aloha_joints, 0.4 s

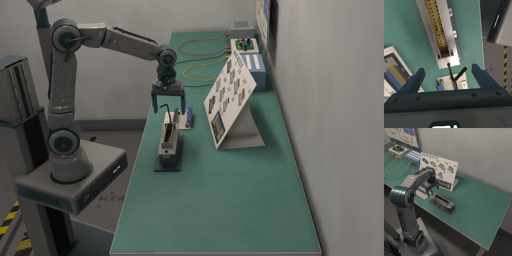R joints -37 6 6 110 -1 64 119, 359 276 141, 0 0 -100, -97 -24 0, 100. Torso joints 362. Base. Camera 1124 -1031 909, -40 77 -49, 90 43 -5
[-0.646, 0.105, 0.106, 1.925, -0.011, 1.116, 2.086, 0.91, 0.362, 0.000, 0.000, 0.000]

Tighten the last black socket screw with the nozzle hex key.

[-0.581, 0.128, 0.179, 1.899, -0.024, 1.114, 1.140, 0.90, 0.362, 0.000, 0.000, 0.000]
